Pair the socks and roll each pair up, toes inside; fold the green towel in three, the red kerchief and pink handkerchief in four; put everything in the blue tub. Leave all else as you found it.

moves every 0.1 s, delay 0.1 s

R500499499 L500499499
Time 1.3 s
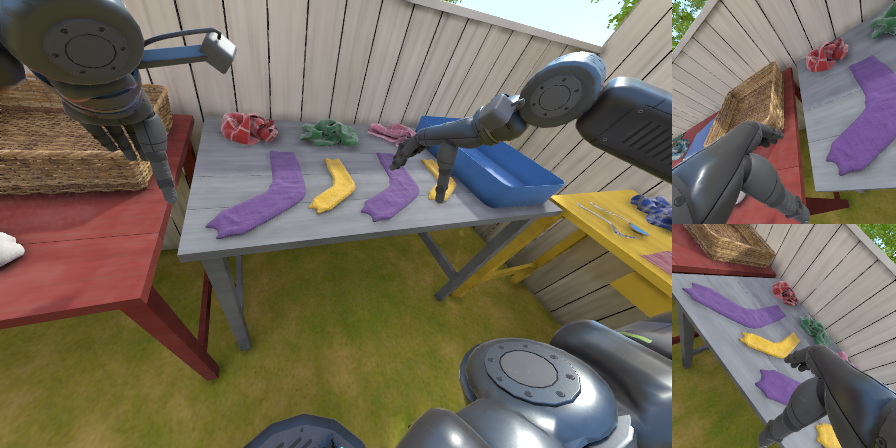C545 R551554341500600500439500579096t515488623i521606624m504606625r487607622l472604602e623514269 L445553318500600500561500421096t515512623i521394624m504394625r487393622l472396602e410525239 E462533

R500496498 L500496498
R501491498e504500503 L500490497e503501502
R501484497501500500500e507496505 L501483497501500500500e506499501
R501478497e508489506 L501477497e508493500
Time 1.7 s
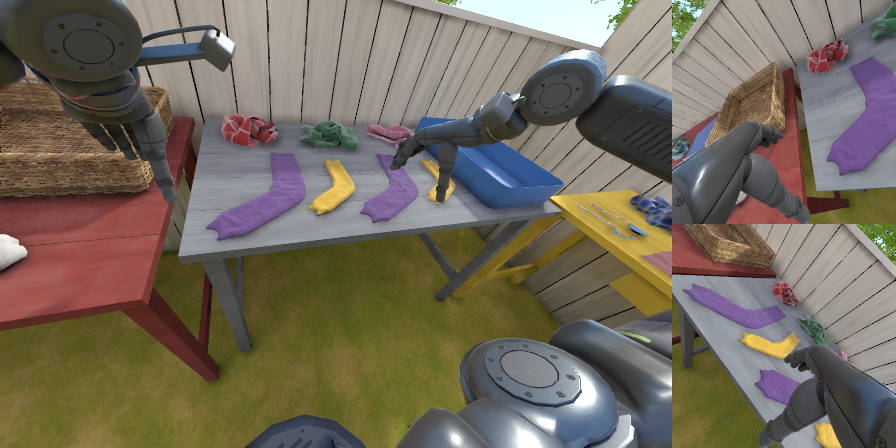C545 R551553342500600500439500579096t515488623i521606624m504606625r487607622l472604602e623516270 L444553319500600500561500421096t515512623i521394624m504394625r487393622l472396602e410527240 E462533

R501474497501500500500e506485507 L501474498501500501500e510488499
R500471499e505485508 L500471498e511486499
R499474499e504485508 L500474499e511485499
R499477499e504484507 L499478499e509485498
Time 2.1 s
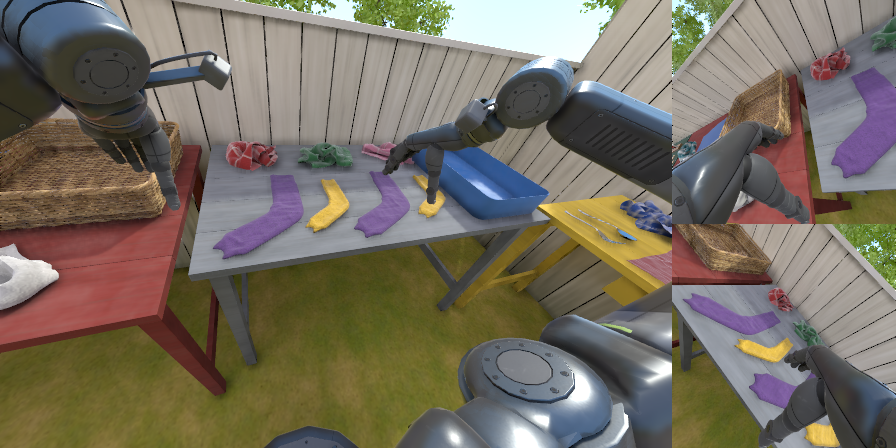C543 R546555348499600501438499579096t515488623i521606624m504606625r487607622l472604602e621523280 L439553324499600501562501421096t515512623i521394624m504394625r487393622l472396602e409535245 E462533

R499478499e504484506 L499479499e509484497
R499478499e503484505 L500478499e509483497
R499479498e503485505 L500480499e508484498
R500479499e503486505 L499480499e508485498
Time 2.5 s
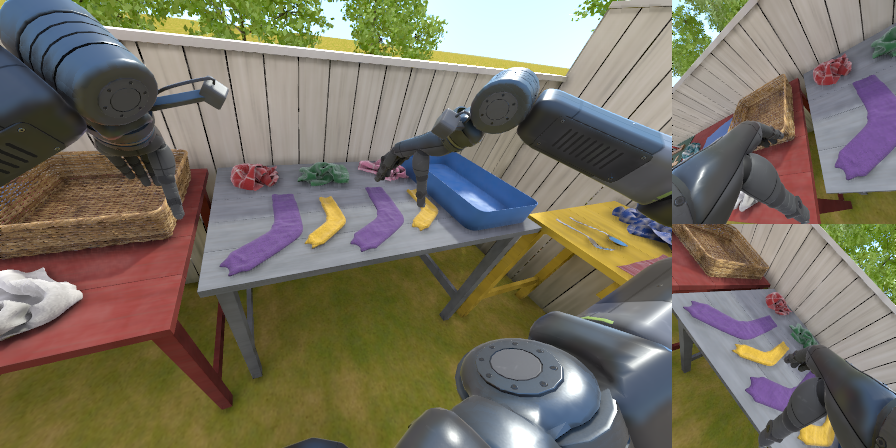C540 R541557354500600501438499578096t515488623i521606624m504606625r487607622l472604602e618527289 L435556329499600501562501422096t515512623i521394624m504394625r487393622l472396602e408540249 E462533

R499479499e503485505 L499480499e508484497
R499477499e502484505 L500478499e509483498
R499478499e501485505 L500478498e509483499
R499479499e501487505 L499480499e508485499
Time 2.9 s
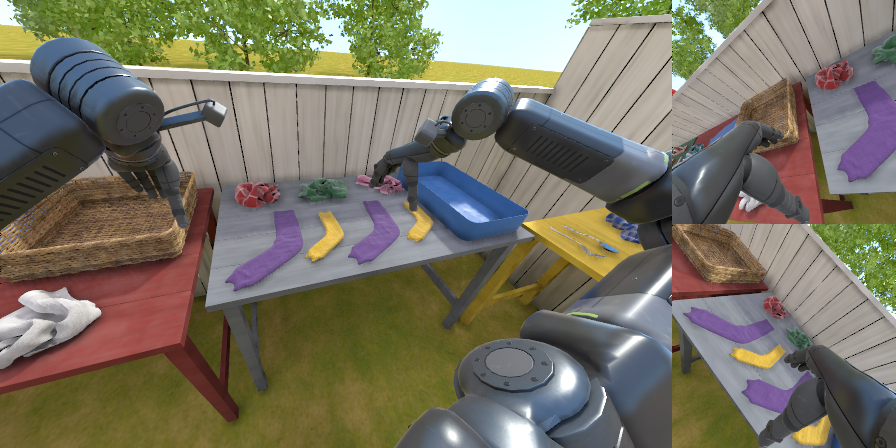C538 R537560358500600501437499578096t515488623i521606624m504606625r487607622l472604602e615531295 L431559333499600501562501422096t515512623i521394624m504394625r487393622l472396602e408543251 E462533

R499480499e501487505 L499481499e508485499
R499479499500500500500e501486505 L499480499e509484499
R499477500e500486506 L500478499500500499500e510484500
R499479500e500486506 L500480499e510486501
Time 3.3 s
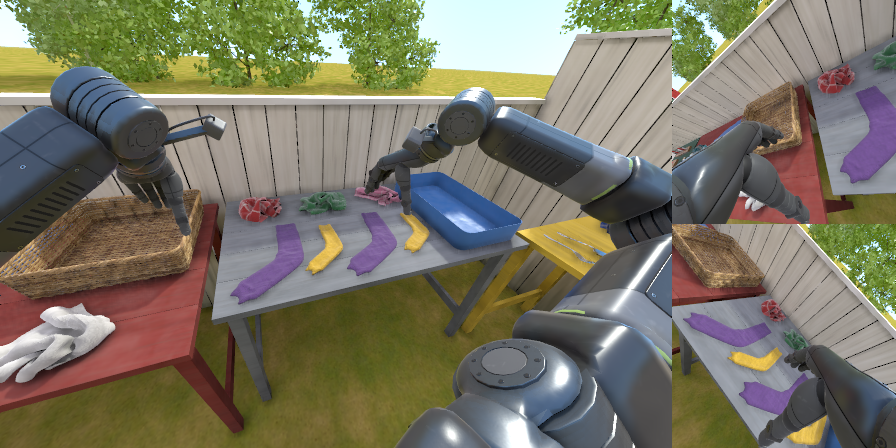C536 R533562363500600501437499578096t515488623i521606624m504606625r487607622l472604602e612537302 L427561337499600501563501422096t515512623i521394624m504394625r487393622l472396602e407548255 E462533

R499483499499500500500e500485503 L499484499e509488501
R499489499e500489502 L498490499499500500500e508495502
Le507502503
hold
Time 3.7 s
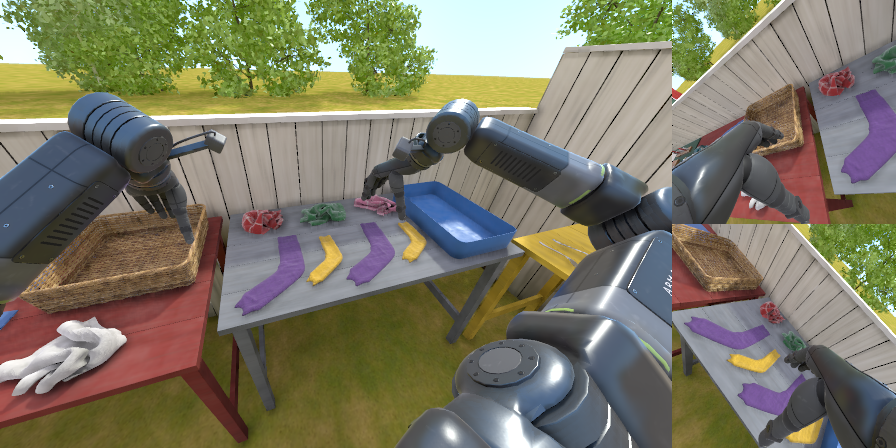C535 R531565366500600500437500578096t515488623i521606624m504606625r487607622l472604602e609540307 L424565340500600500563500422096t515512623i521394624m504394625r487393622l472396602e408553257 E462533

R499498499
L500498499
hold
hold
B501496498
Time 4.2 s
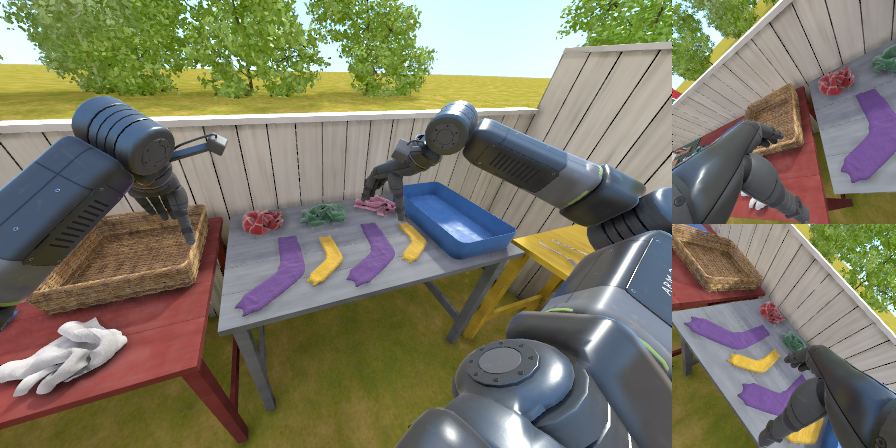C535 R531566366500600500437500578096t515488623i521606624m504606625r487607622l472604602e609540307 L425565340500600500563500422096t515512623i521394624m504394625r487393622l472396602e409554258 E462533

B504489493
B507481487
R502500503500500500500 B510472482
B513464478
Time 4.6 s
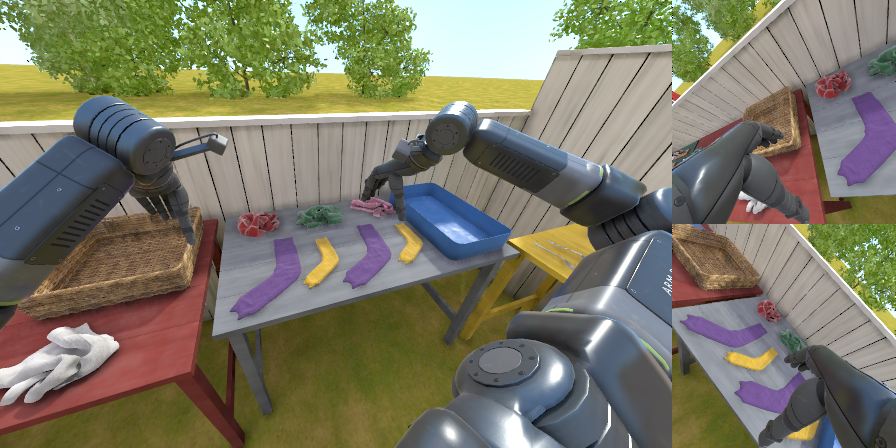C535 R531565366500600500437500578096t515488623i521606624m504606625r487607622l472604602e610540308 L425565341500600500563500422096t515512623i521394624m504394625r487393622l472396602e411554259 E462533

B515458474
B517453470
B518449468
B519444465
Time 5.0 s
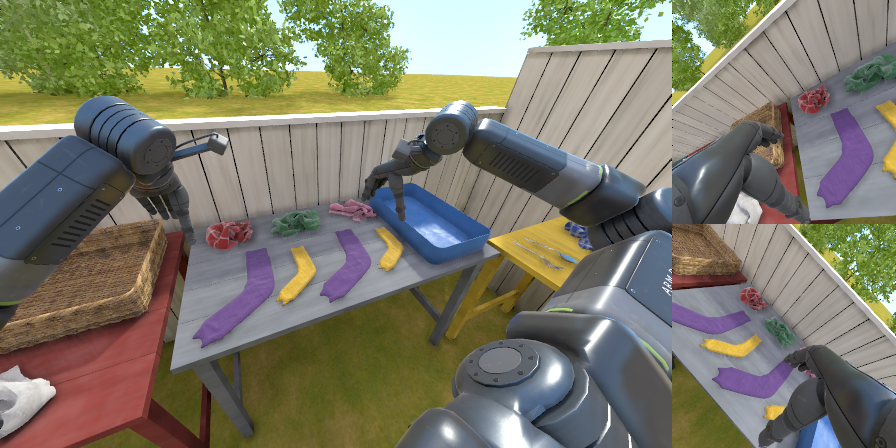C535 R531566366500600500437500578096t515488623i521606624m504606625r487607622l472604602e610540307 L425565341500600500563500422096t515512623i521394624m504394625r487393622l472396602e410554258 E462533

B519443464
B519443464
B519444464
B519445465
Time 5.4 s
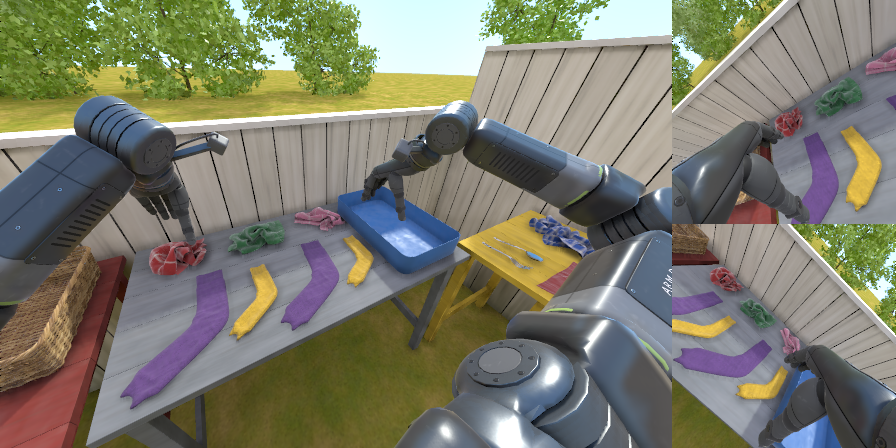C535 R531566366500600500437500578096t515488623i521606624m504606625r487607622l472604602e609540307 L425565341500600499563500422096t515512623i521394624m504394625r487393622l472396602e410554257 E462533

B518448467
B516453470
B514458474
B513465478
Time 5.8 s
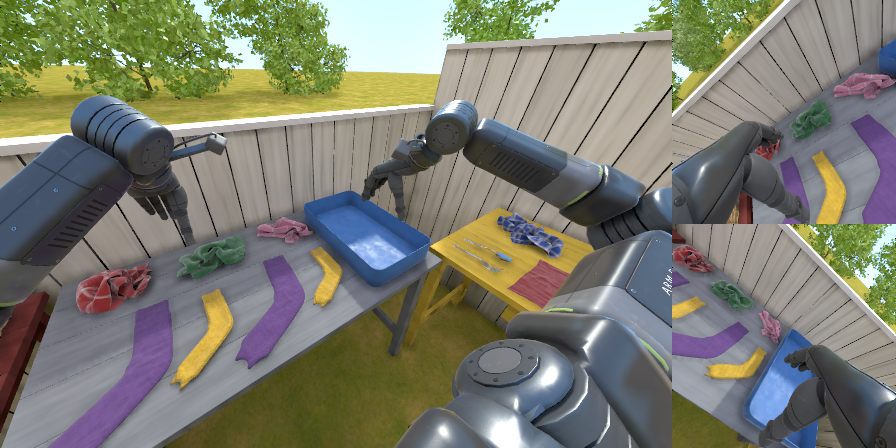C535 R531566366500600500437500578096t515488623i521606624m504606625r487607622l472604602e609540306 L424565340500600499563500422096t515512623i521394624m504394625r487393622l472396602e409554257 E462533

B511472482
B507481487
B504489493
hold
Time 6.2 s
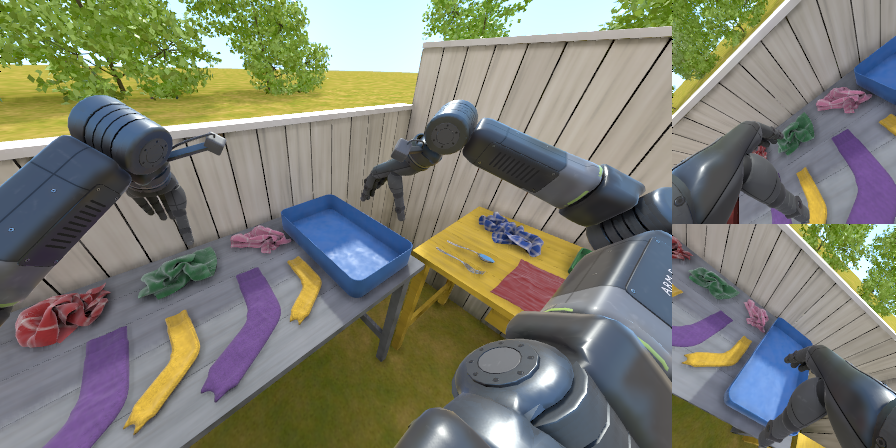C535 R530566365500600500437500578096t515488623i521606624m504606625r487607622l472604602e609540306 L424565340500600499563500422096t515512623i521394624m504394625r487393622l472396602e408554256 E462533

hold
hold
R500499500
hold
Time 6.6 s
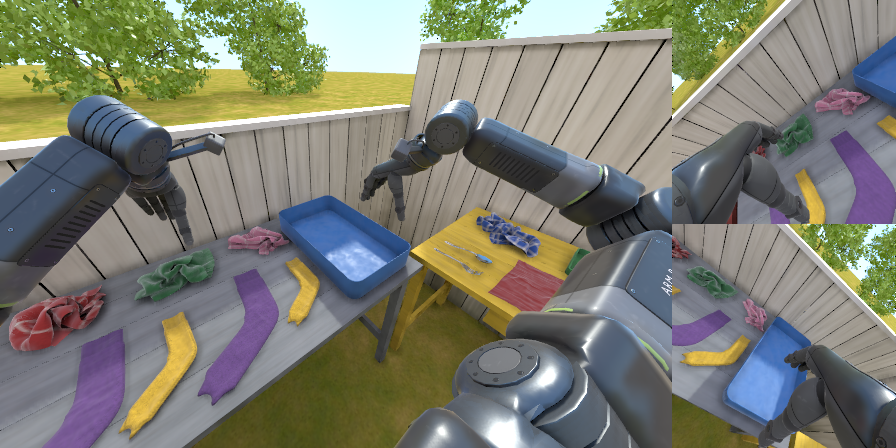C535 R531565366500600500437500578096t515488623i521606624m504606625r487607622l472604602e610540308 L424565340500600500563500422096t515512623i521394624m504394625r487393622l472396602e409554258 E462533

hold
hold
hold
hold
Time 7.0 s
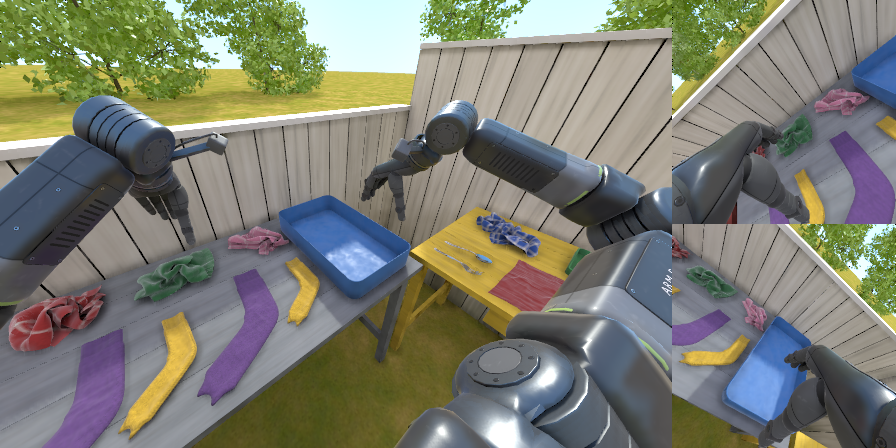C535 R531566366500600500437500578096t515488623i521606624m504606625r487607622l472604602e609540307 L425565341500600500563500422096t515512623i521394624m504394625r487393622l472396602e409554258 E462533

hold
E501500
E514504
E541511
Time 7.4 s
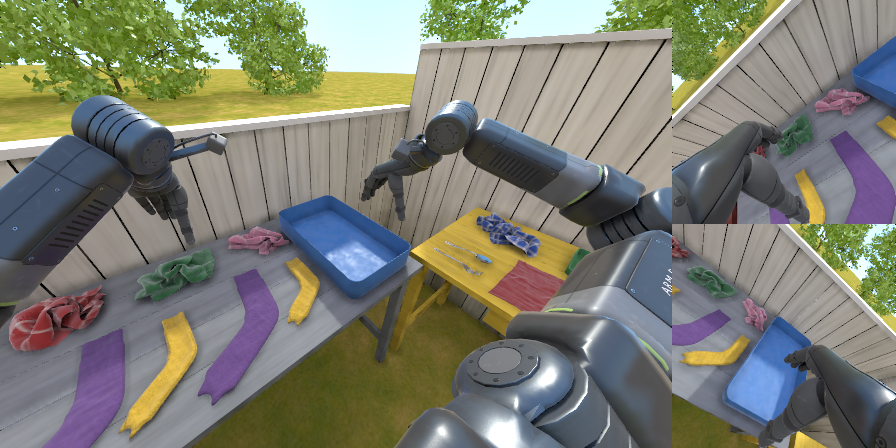C535 R531566366500600500437500578096t515488623i521606624m504606625r487607622l472604602e609540307 L425565341500600500563500422096t515512623i521394624m504394625r487393622l472396602e409554258 E462533

E574520
E602527
E614530
E607528
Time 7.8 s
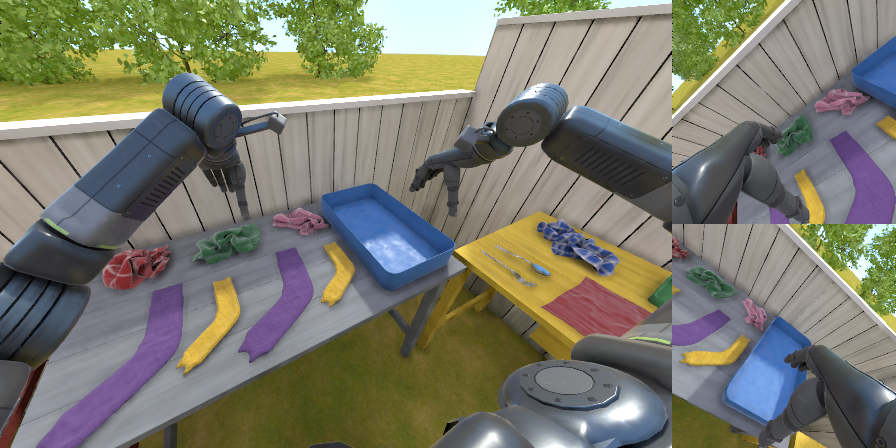C539 R565564355500600500459500591096t515488623i521606624m504606625r487607622l472604602e627538278 L456563357500600500541500409096t515512623i521394624m504394625r487393622l472396602e421552281 E476537

E581522
E547513
hold
hold
